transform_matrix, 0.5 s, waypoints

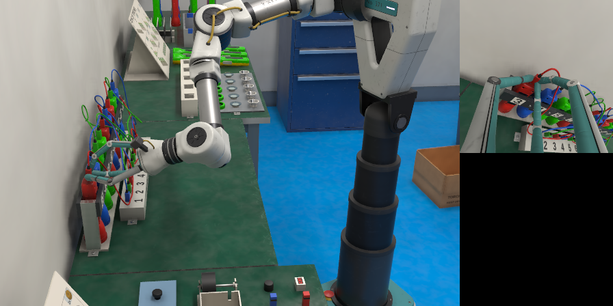R 782 -115 193, 76 -56 -34, -53 -83 17, 5, tips 0 -13 198, 3 6 196, -3 5 197. Base. Camera 1041 1111 863, -41 -79 -45, -89 46 0
matrix: 0.382 -0.530 0.757 0.782 -0.050 -0.830 -0.555 -0.115 0.923 0.174 -0.344 0.193; gripper: 0.005; thumb: 0.000 -0.013 0.198; index: 0.003 0.006 0.196; middle: -0.003 0.005 0.197
base: 0.000 0.000 0.000

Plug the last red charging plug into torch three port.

matrix: 0.394 -0.530 0.751 0.781 -0.050 -0.828 -0.558 -0.117 0.918 0.182 -0.353 0.187; gripper: 0.048; thumb: 0.000 0.022 0.182; index: -0.030 -0.018 0.174; middle: 0.030 -0.017 0.175
